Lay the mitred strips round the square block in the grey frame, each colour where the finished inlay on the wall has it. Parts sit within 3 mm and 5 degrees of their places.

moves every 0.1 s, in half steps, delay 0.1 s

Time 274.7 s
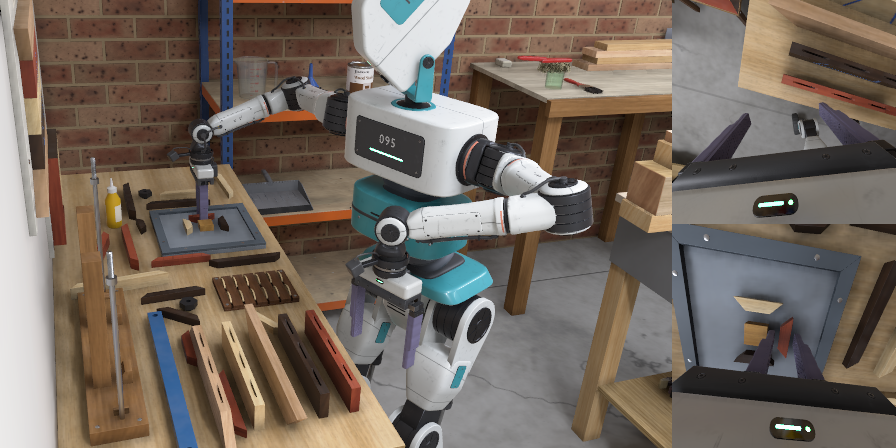C525 R413737754500600500466500594034e480643774 L533711554500600500431500572128e605624540

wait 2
R500488500
R499474498
R501456490500502500500
R504444473500504500500
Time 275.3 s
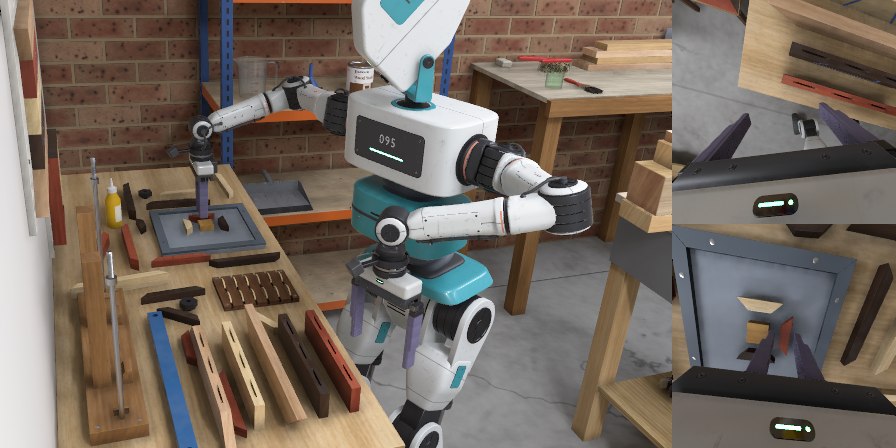C525 R413731753500600499467501594034e482643774 L533711554500600500431500572128e605624540

R506442439500510500500e500500500
R508450406502514499495e480502491
R509470389502516499500
R510488384500518500500
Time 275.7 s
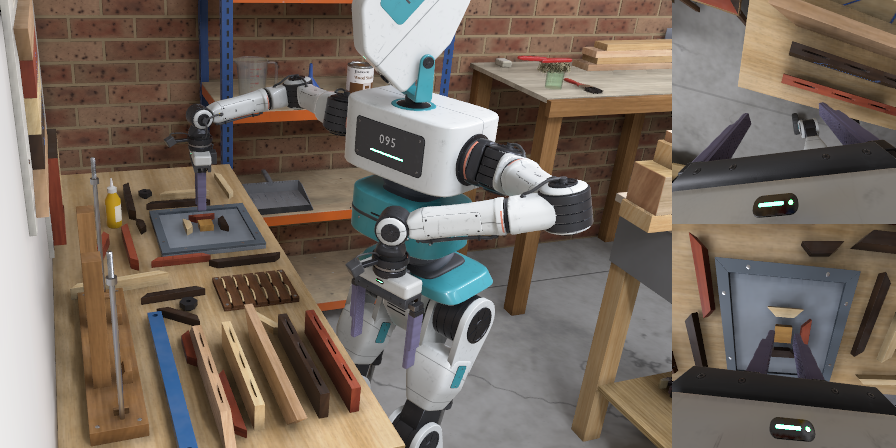C525 R414721738500600500474500597034e481642774 L533711554500600500431500572128e605624540

R512498383499518498500
R512500383499518498500
R511502381498520501500
R511500381498520501500
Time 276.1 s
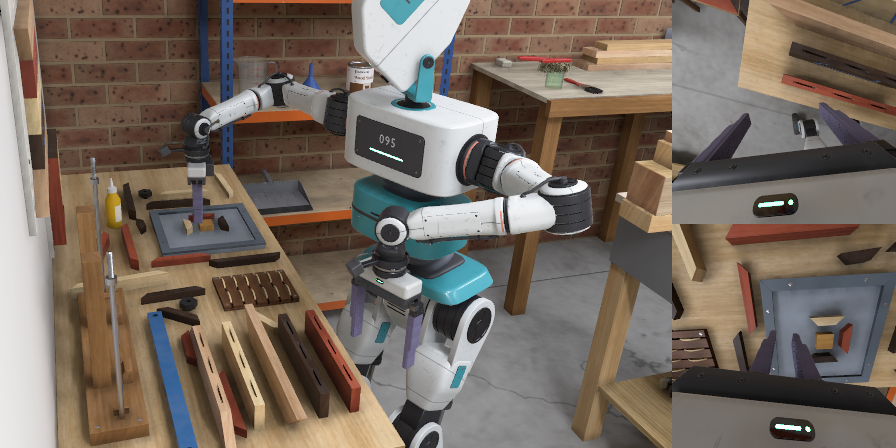C525 R417721712500600501487499599029e468640767 L533711554500600500431500572128e605624540

R511500381497518499500
R511500381499518498500
R510500384500520500500
R510498384498520501500e437482414 Le500502500
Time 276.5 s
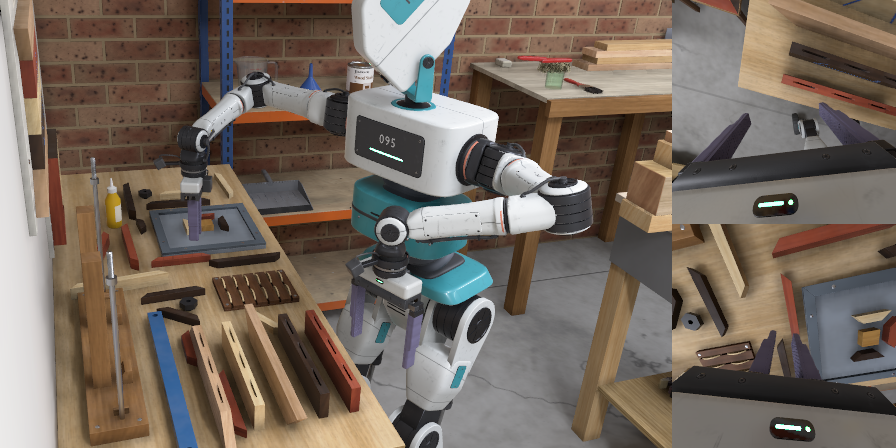C525 R419721686500600501502499600029e453637754 L533711554500600500431500572128e605624540

R512498383497518499500
R509498382498518501500
R511504381500518500500
R511506381500518500500
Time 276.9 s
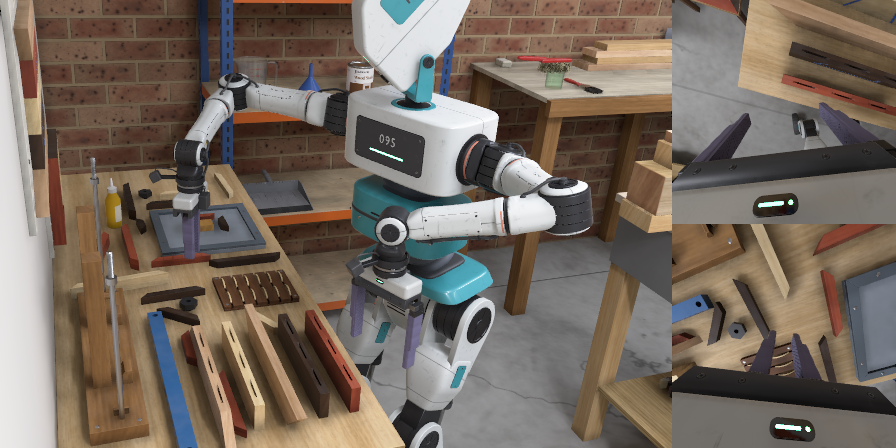C525 R422721660500600500516500599029e440634733 L533711554500600500431500572128e605624540

R510514384498518501500
R510520384498518501500
R510522386498518501500e494506392
R511520395497516499500
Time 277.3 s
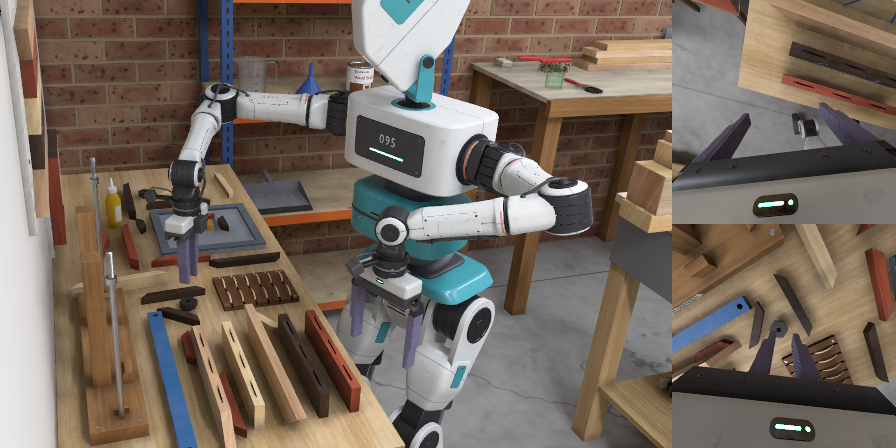C525 R424724634500600501530499595029e434635708 L533711554500600500431500572128e605624540

R508514428498510501500
R504510462498506501500
R499504484
hold
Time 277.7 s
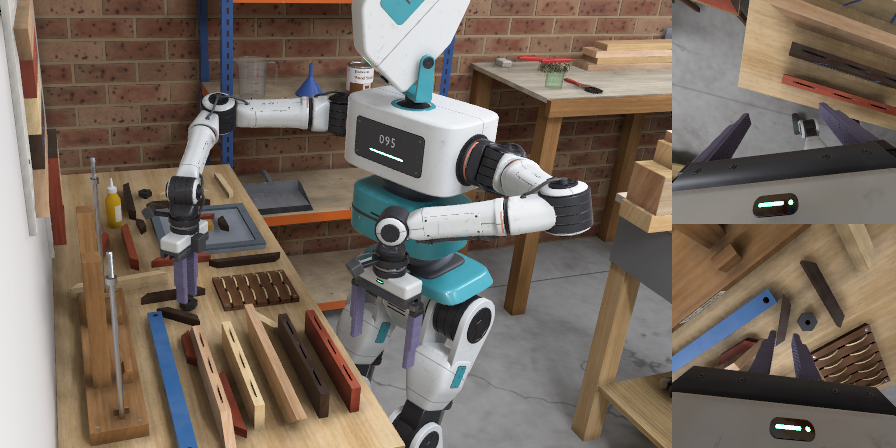C525 R425727620500600500537499593029e435637691 L533711554500600500431500572128e605624540

hold
hold
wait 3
R499500503
hold
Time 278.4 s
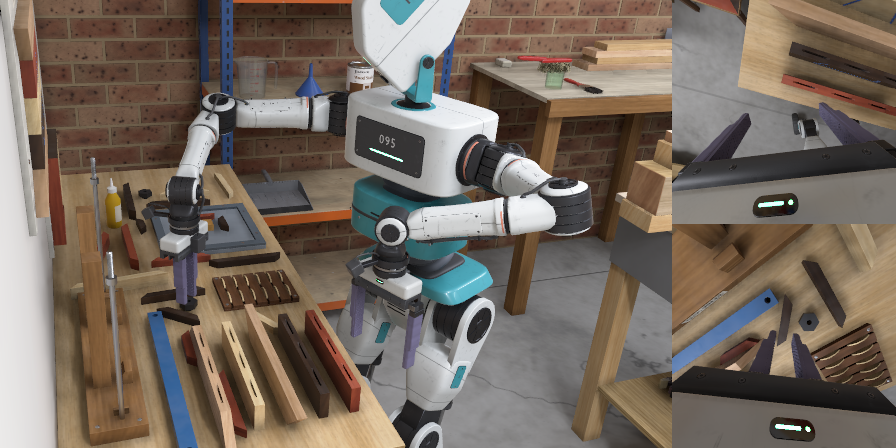C525 R425727620500600500537500593029e435637691 L533711554500600500431500572128e605624540

hold
hold
R499514498
R498530497500502500500
R501544497
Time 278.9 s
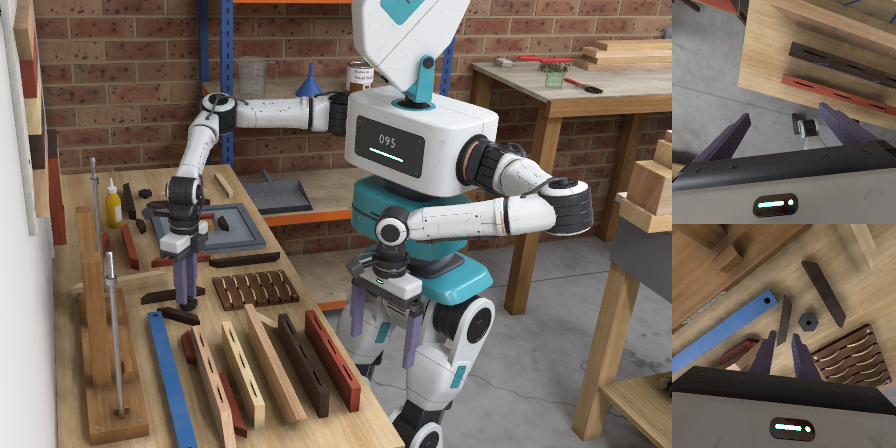C525 R425729620500600500537500593029e435638690 L533711554500600500431500572128e605624540

R502548499
R500540500
R500530500500500500471
R500518500
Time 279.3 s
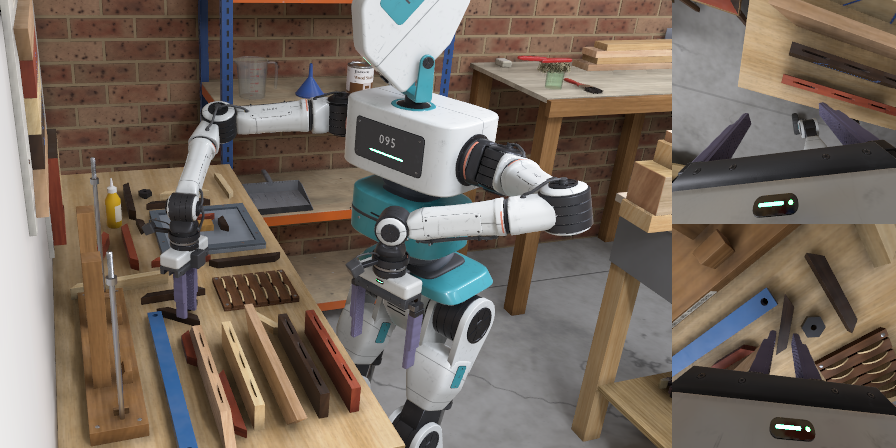C525 R425737620500600500537500593029e435642689 L533711554500600500431500572128e605624540

hold
hold
R500500500
hold
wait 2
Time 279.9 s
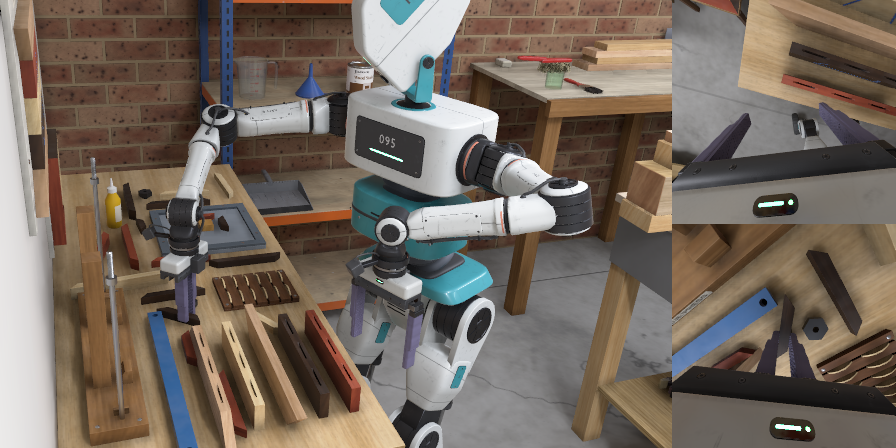C525 R425740620500600500537500593018e435643688 L533711554500600500431500572128e605624540

hold
R500488500
R499472503
R498454511500504500500
R495442525500506500500
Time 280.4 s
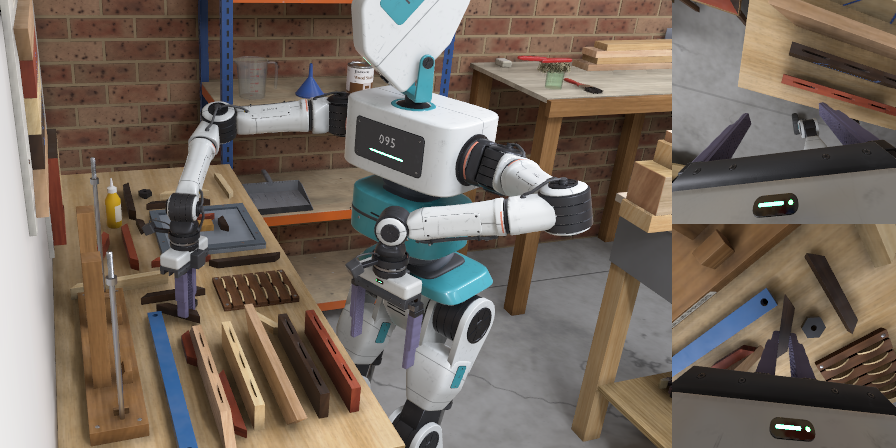C525 R425736620500600500538500593018e435642689 L533711554500600500431500572128e605624540

R488434555500512500500
R482438586502518499500
R478456602501522497500e501472597
R477478608502524499500
